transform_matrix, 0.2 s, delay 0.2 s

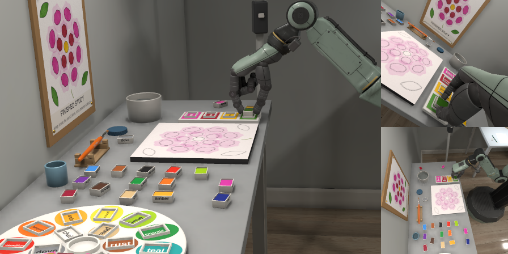R 577 -27 37, 4 0 -100, 100 2 4, 8, tips 20 37 148, 21 75 150, 8 54 76, -13 51 68. Camera 356 1390 425, 25 -93 -29, -97 -24 -5
matrix: -0.020 0.999 0.040 0.577 1.000 0.020 0.005 -0.027 0.004 0.041 -0.999 0.037; gripper: 0.008; thumb: 0.020 0.037 0.148; index: 0.021 0.075 0.150; middle: 0.008 0.054 0.076; ring: -0.013 0.051 0.068

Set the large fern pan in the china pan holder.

matrix: -0.020 0.999 0.041 0.577 1.000 0.020 0.005 -0.027 0.004 0.041 -0.999 0.034; gripper: 0.010; thumb: 0.020 0.036 0.148; index: 0.021 0.076 0.150
